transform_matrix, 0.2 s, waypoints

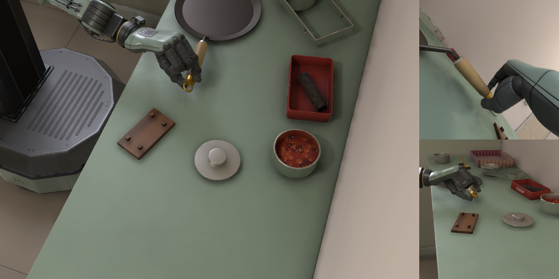R 664 -186 50, 70 -34 -63, 69 8 72, 13, tips 20 34 149, 21 79 150, 8 53 89, -13 48 80. Camera 1010 -949 1122, -19 49 -85, 93 36 0
matrix: 0.190 0.689 0.699 0.664 0.937 0.085 -0.338 -0.186 -0.292 0.719 -0.630 0.050; gripper: 0.013; thumb: 0.020 0.034 0.149; index: 0.021 0.079 0.150; middle: 0.008 0.053 0.089; ring: -0.013 0.048 0.080

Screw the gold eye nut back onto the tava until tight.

matrix: 0.189 0.691 0.698 0.664 0.937 0.085 -0.338 -0.186 -0.293 0.718 -0.631 0.050; gripper: 0.008; thumb: 0.020 0.035 0.149; index: 0.021 0.073 0.150; middle: 0.008 0.053 0.090
